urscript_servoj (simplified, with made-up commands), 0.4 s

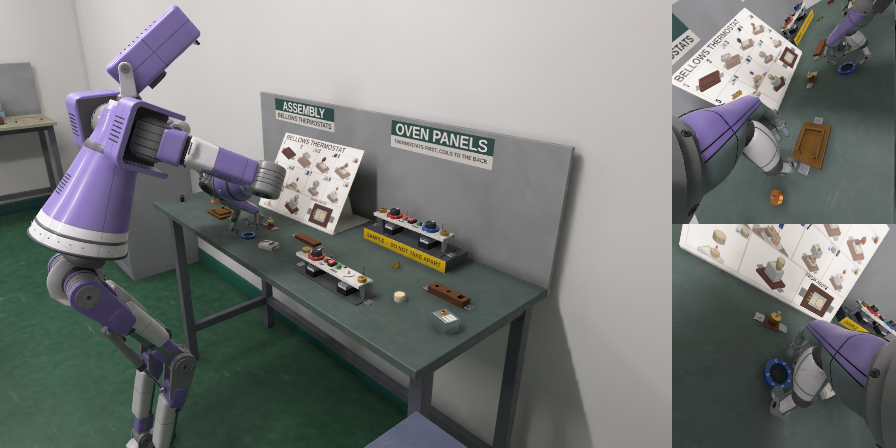R joints 89 29 -106 123 23 -97 116, 395 -49 823, 0 0 -100, 97 -25 0, 36, tips 15 11 112, 15 82 113, 6 43 74, -10 40 66. L joints 116 82 -111 122 83 -37 -6, 421 254 922, 0 0 -100, -71 70 0, 35, tips 15 -22 124, 24 -72 125, 6 -72 125, -10 -40 66. Torso joints 447. Base. Camera -406 -1476 1493, 60 71 -37, 76 -64 0
right: servoj([1.5554, 0.4985, -1.8460, 2.1426, 0.3970, -1.6899, 2.0228])
right: rq_move(159)
right: set_thumb([0.015, 0.011, 0.112])
right: set_index([0.015, 0.082, 0.113])
right: set_middle([0.006, 0.043, 0.074])
right: set_ring([-0.010, 0.040, 0.066])
left: servoj([2.0183, 1.4280, -1.9317, 2.1212, 1.4566, -0.6385, -0.1002])
left: rq_move(161)
left: set_thumb([0.015, -0.022, 0.124])
left: set_index([0.024, -0.072, 0.125])
left: set_middle([0.006, -0.072, 0.125])
left: set_ring([-0.010, -0.040, 0.066])
set_torso([0.447])
set_base([0.000, 0.000, 0.0000])

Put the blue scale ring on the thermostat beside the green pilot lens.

right: servoj([1.5380, 0.4984, -1.8561, 2.1211, 0.3744, -1.6709, 2.0238])
right: set_middle([0.006, 0.044, 0.074])
right: set_ring([-0.010, 0.040, 0.067])
left: set_thumb([0.015, -0.021, 0.124])
left: set_index([0.024, -0.071, 0.125])
left: set_middle([0.006, -0.071, 0.125])
